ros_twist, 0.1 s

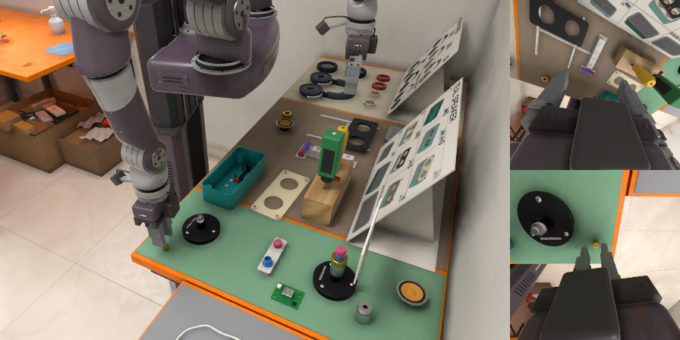R -22 -440 842, 0 0 -100, -6 -100 0, 23. L 350 -17 1052, 0 0 -100, 0 -100 0, 94. Base. Camera 287 -953 1462, -15 77 -61, 98 20 0

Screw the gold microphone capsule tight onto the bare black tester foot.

right_twist: {linear: {x: 0.000, y: -0.005, z: -0.058}, angular: {x: -0.08, y: -0.02, z: 0.00}}
right_gripper: {position: 0.023}
left_twist: {linear: {x: 0.000, y: 0.000, z: 0.000}, angular: {x: 0.00, y: 0.00, z: 0.00}}
left_gripper: {position: 0.094}
cmd_vel: {linear: {x: 0.000, y: 0.000}, angular: {z: 0.00}}
